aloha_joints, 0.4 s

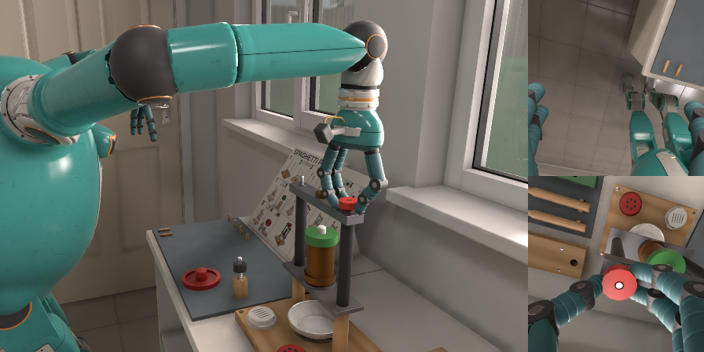R joints 67 104 -55 73 -75 94 72, 383 -630 302, 0 0 -100, -13 99 0, 20, tips 0 -17 145, 12 21 146, -12 18 146. L joints 86 80 -56 127 -75 95 -22, 359 234 287, 0 0 -100, 0 -100 0, 126, tips 0 75 145, 12 -74 147, -12 -74 147. Torso joints 473. Base. Camera -101 -1084 521, 55 79 -27, 82 -57 1
[1.508, 1.397, -0.977, 2.211, -1.314, 1.660, -0.380, 1.00, 0.000, 0.075, 0.145, 0.012, -0.074, 0.147, -0.012, -0.074, 0.147, 1.163, 1.816, -0.967, 1.268, -1.313, 1.638, 1.252, 0.16, 0.000, -0.017, 0.145, 0.012, 0.021, 0.146, -0.012, 0.018, 0.146, 0.473, 0.000, 0.000, 0.000]

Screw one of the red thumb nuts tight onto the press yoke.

[1.507, 1.399, -0.977, 2.213, -1.314, 1.659, -0.379, 1.00, 0.000, 0.075, 0.145, 0.012, -0.074, 0.147, -0.012, -0.074, 0.147, 1.177, 1.835, -0.997, 1.290, -1.302, 1.625, 2.154, 0.04, 0.000, 0.011, 0.130, 0.012, -0.002, 0.137, -0.012, -0.003, 0.137, 0.473, 0.000, 0.000, 0.000]
